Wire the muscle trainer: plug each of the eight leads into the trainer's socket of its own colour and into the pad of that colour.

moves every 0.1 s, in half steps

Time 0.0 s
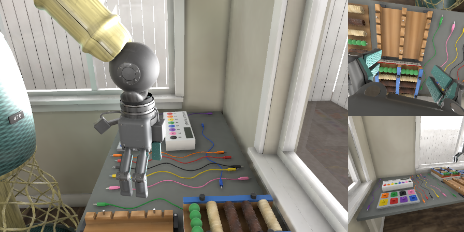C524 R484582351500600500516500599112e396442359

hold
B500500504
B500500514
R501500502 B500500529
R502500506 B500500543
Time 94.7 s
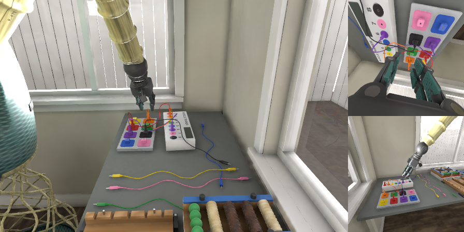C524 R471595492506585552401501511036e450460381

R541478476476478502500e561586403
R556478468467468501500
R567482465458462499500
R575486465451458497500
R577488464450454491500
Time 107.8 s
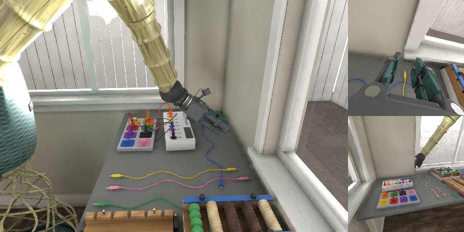C524 R546603444583555489487500401036e462473386

R546592463495492460500e569604510
R539604467495494468500e568612513
R526602474497496480500
R516588483499498490500
R506562492
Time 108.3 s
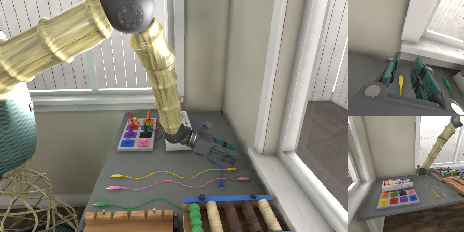C524 R554628437592537491490500400036e477499390

R501538498
R498518501
R498506501
Re502504491
hold
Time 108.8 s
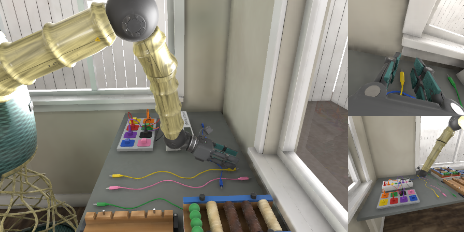C524 R554631437593537491490500400036e478503391

hold
hold
R500510500500498500487
R499522498500498500483
R499526498
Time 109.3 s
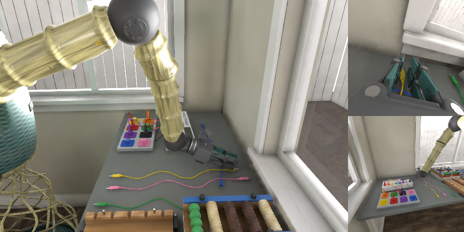C524 R554635437593537492491500400019e479505391

R500522500
R498514501
R498508501
hold
hold
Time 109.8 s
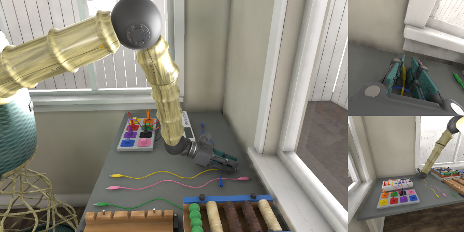C524 R554637437593537492491500400019e480508392

R498500501500500500491
R498500501500500500491
R500498500500500500487
hold
hold
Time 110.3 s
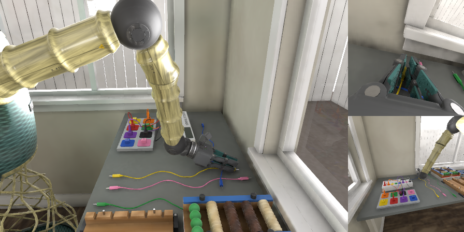C524 R554637437593537492491500400011e480508392

hold
R498500501500500500510
R498500501500500500505
hold
hold
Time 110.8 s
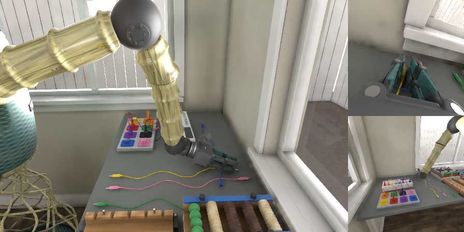C524 R554637437593537492491500400016e480508392

hold
R490500503
R482498503
R486498502
hold
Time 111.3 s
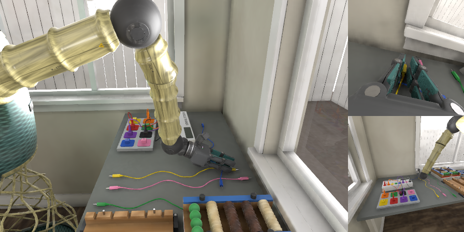C524 R551637437593537492491500400016e480507393

hold
R500500500500500500484
hold
hold
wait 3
R500482500e495488491
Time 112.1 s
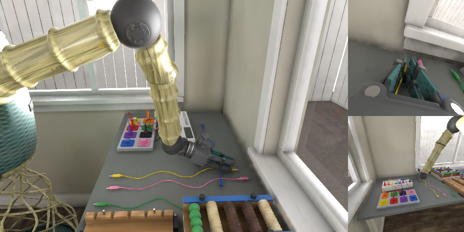C524 R551637437593537492491500400011e480507393

R499460502e489472484
R497424503e476440482
R496396507e464416481
R492380517501500502500e452404482
R485380529500502506500e445402490
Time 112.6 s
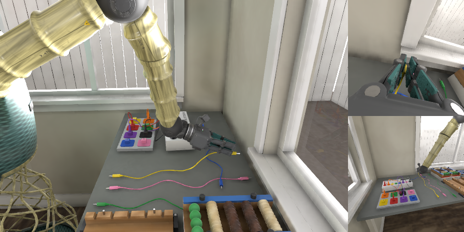C524 R550616439592537492492500400011e472490388

R479384543502504514500e440402502
R474392555501506518500e437406511
R468406567502508524500e438418523
R464420574504508530500e442428530
R464438582505508534500e453444534
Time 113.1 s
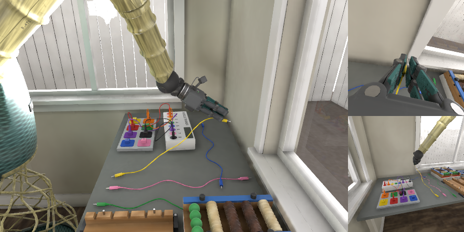C524 R543589454583554488486500401011e456467391

R462456587506510538500e469466531
R458476590507510542500e489490528
R457490593508510544500e508510521
R457500595510510545500e525530516
R456504597512510544500e537544513
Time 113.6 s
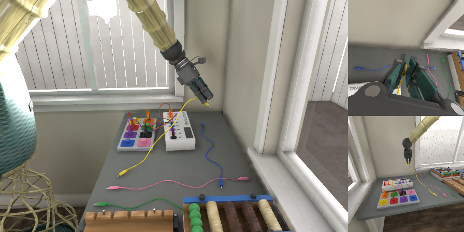C524 R531582478556582487477500403011e454465399

R454508596513510546500e545554515
R454510596515512548500e546560518
R454512596515512548500e548568522
R451512594515512548500e549574526
R451514594518512549500
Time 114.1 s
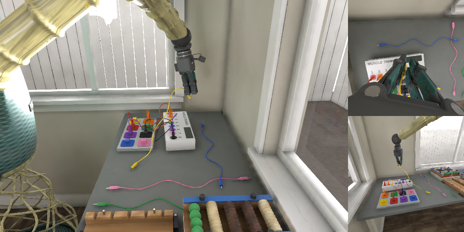C524 R518584504515599494467500406011e466481405

R452518592520512551500
R453536587521512548500
R458558576521512546500
R472590549516508535500e543604513
R488612524511504524500e537600506
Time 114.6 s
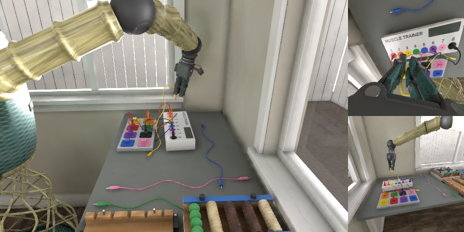C524 R507595525474596512458500409011e477504413

R495612505e528582503
R500594500503502503500e518558504
R498564499
R495538497
R478516489
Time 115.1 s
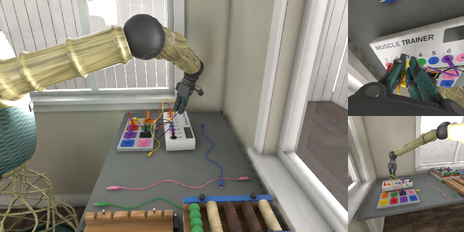C524 R506617526469594515457500410011e481518414

R462504481
R469498486
hold
hold
hold
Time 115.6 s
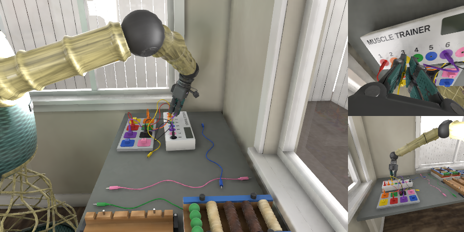C524 R500618524469594515457500410011e481515411

hold
hold
hold
hold
hold
R500506500502500501500
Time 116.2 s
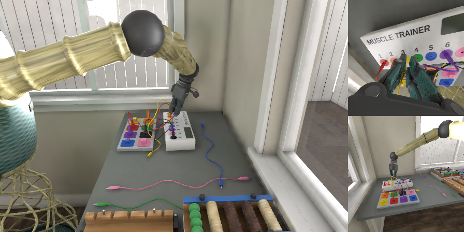C524 R500617524469594515457500410011e481515411

R502512499503500503500
R501514498
R499512498
R498510501502500499500
R498508501
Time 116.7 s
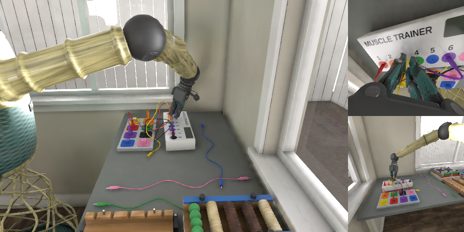C524 R501621524468593517457501410011e482518410

R500506500
hold
hold
R500510500498500499500
R500518500
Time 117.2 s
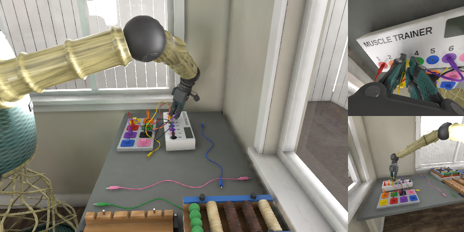C524 R501621524468593517457501410011e482519410

R500522500
R500522500498500499500
R500528500497500497500
R500532500
hold
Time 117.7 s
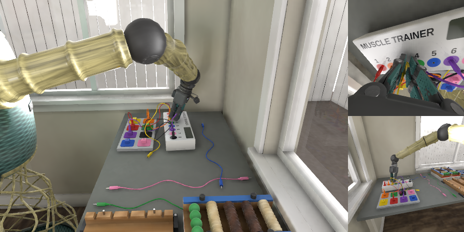C524 R501624524467593516457501410011e482520411

hold
hold
hold
R500510500499500496500
R500500500499500498500
R500498500
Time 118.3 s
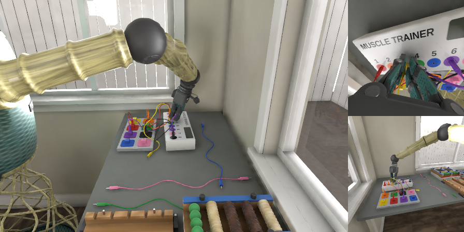C524 R501624524467593517457501410011e482520411

hold
hold
R500498500500500500510
hold
hold
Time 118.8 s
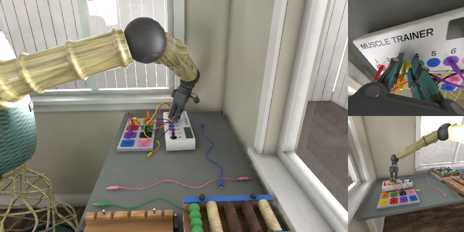C524 R501624523468593516457501410021e482520411

hold
R500490500
R500474500498500501500e498492494
R498444501
R498412501
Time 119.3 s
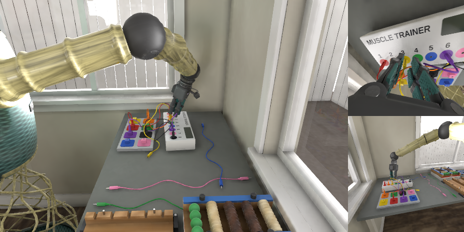C524 R501615524467593516457500410021e482517410

R496390493498506499515
R490384478496516493500
R483402461492528488500e466400451
R474430443487540483500e455394450
R469460432482548480500
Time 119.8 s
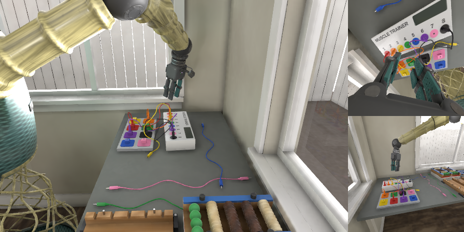C524 R496591513482597515436500423036e473492400

R466480428480552481500
R464490429476554482500
R464492429475554484500
R464494429472554487500
R464498429470556489500
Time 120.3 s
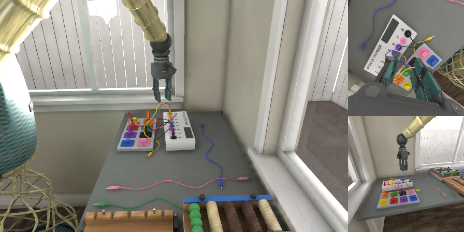C524 R487588493501600497406500465036e453464401

R464506429469556492500e436444555
R463518431467556494500e450462559
R465534431466554499500
R465548433468552503500
R468564436470548504500
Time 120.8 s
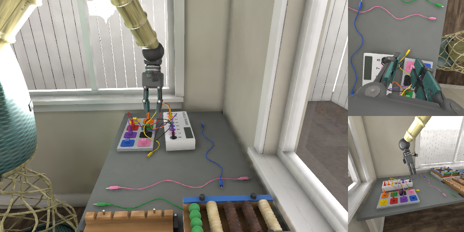C524 R477596474495595469401500516036e441455416

R472580441472542505500
R476596449477534506500
R482606455483524507500e546564546
R486604464489514505500e547566537
R492592477e538558533
